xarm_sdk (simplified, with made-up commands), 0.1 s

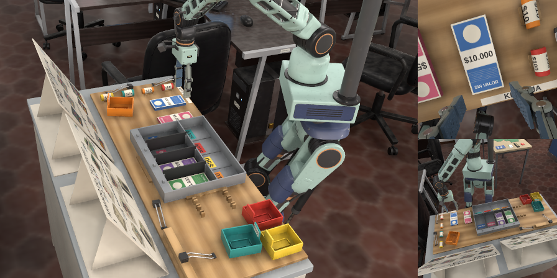R 452 -107 76, 0 0 -100, 40 -92 0, 71. Base. Camera 454 1570 1103, -6 -80 -60, -100 2 7
arm.set_servo_cartesian([452.0, -107.2, 75.9, -179.9, -0.1, 23.3])
arm.set_gripper_position(437)
base.move(0.0, 0.0, 0.0)

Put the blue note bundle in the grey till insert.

arm.set_servo_cartesian([452.0, -107.2, 68.0, -180.0, -0.1, 23.3])
